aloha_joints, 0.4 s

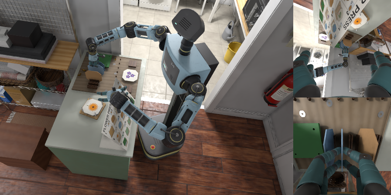R joints 56 55 -66 62 -104 77 120, 523 -451 952, 0 0 -100, 42 91 0, 0, tips 19 -7 131, 19 7 131, -19 7 131, -19 -7 131. L joints 79 47 -70 102 -68 67 51, 479 40 1218, 0 -71 -71, 100 0 0, 112, tips 19 80 123, 19 -79 123, -19 -80 123, -19 79 123. Torso joints 850. Base. Camera 581 682 2142, -25 -50 -83, -94 32 9
[1.373, 0.818, -1.215, 1.783, -1.189, 1.171, 0.893, 1.00, 0.019, 0.080, 0.123, 0.019, -0.079, 0.123, -0.019, -0.080, 0.123, -0.019, 0.079, 0.123, 0.979, 0.967, -1.159, 1.090, -1.823, 1.340, 2.090, 0.00, 0.019, -0.007, 0.131, 0.019, 0.007, 0.131, -0.019, 0.007, 0.131, -0.019, -0.007, 0.131, 0.850, 0.000, 0.000, 0.000]

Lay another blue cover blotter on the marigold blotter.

[1.373, 0.818, -1.215, 1.784, -1.190, 1.170, 0.893, 1.00, 0.019, 0.080, 0.123, 0.019, -0.079, 0.123, -0.019, -0.080, 0.123, -0.019, 0.079, 0.123, 1.025, 1.025, -1.134, 1.181, -1.799, 1.424, 2.113, 0.00, 0.019, 0.007, 0.124, 0.019, -0.013, 0.120, -0.019, -0.013, 0.120, -0.019, 0.012, 0.120, 0.850, 0.000, 0.000, 0.000]
